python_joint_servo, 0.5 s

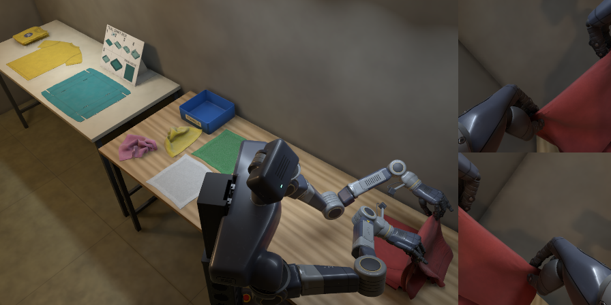R joints -17 90 -109 67 29 -95 110, 591 97 997, 53 -18 -83, 79 -26 56, 5, tips 13 28 123, 21 48 125, 8 48 126, -13 47 122, -28 87 110. L joints 22 49 6 62 57 -74 -62, 685 283 996, 45 -32 -83, -67 50 -55, 3, tips 18 -30 124, 20 -49 125, 2 -48 126, -12 -47 122, -27 -88 110. Torso joints 576. Base. Camera 147 -784 2305, -18 70 -69, 98 19 -6
right.servo_j([-0.305, 1.566, -1.907, 1.173, 0.511, -1.657, 1.926])
right.gripper.move(0.005)
right.move_thumb(0.013, 0.028, 0.123)
right.move_index(0.021, 0.048, 0.125)
right.move_middle(0.008, 0.048, 0.126)
right.move_ring(-0.013, 0.047, 0.122)
right.move_little(-0.028, 0.087, 0.110)
left.servo_j([0.385, 0.853, 0.097, 1.080, 0.993, -1.285, -1.079])
left.gripper.move(0.003)
left.move_thumb(0.018, -0.030, 0.124)
left.move_index(0.020, -0.049, 0.125)
left.move_middle(0.002, -0.048, 0.126)
left.move_ring(-0.012, -0.047, 0.122)
left.move_little(-0.027, -0.088, 0.110)
torso.move(0.576)
base.move(0.000, 0.000, 0.000)

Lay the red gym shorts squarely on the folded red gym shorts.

right.servo_j([-0.373, 1.496, -1.917, 1.173, 0.479, -1.725, 1.986])
right.gripper.move(0.000)
right.move_thumb(0.018, 0.056, 0.113)
right.move_index(0.019, 0.031, 0.116)
right.move_middle(0.005, 0.038, 0.120)
right.move_ring(-0.013, 0.048, 0.122)
right.move_little(-0.027, 0.088, 0.109)
left.servo_j([0.430, 0.750, 0.121, 1.150, 1.035, -1.333, -1.143])
left.gripper.move(0.000)
left.move_thumb(0.018, -0.058, 0.113)
left.move_index(0.019, -0.031, 0.116)
left.move_middle(0.005, -0.039, 0.120)
left.move_little(-0.027, -0.089, 0.110)
